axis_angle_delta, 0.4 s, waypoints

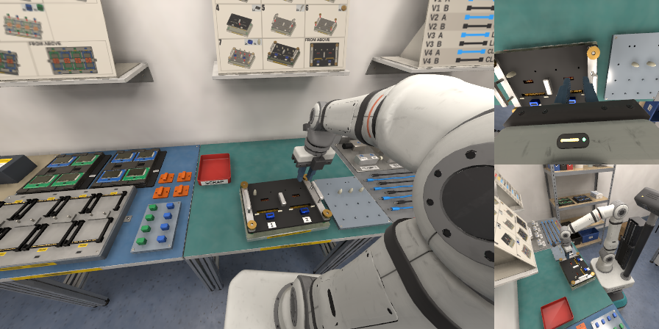R 403 -20 131, 1 1 -100, 21 -98 -1, 24. Base. Camera 6 155 549, 73 4 -68, 6 -100 0

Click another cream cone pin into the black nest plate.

position: 2.4 -14.5 -1.9; rotation: -0.76 0.65 0.01 0.7
base: 0.0 0.0 0.0
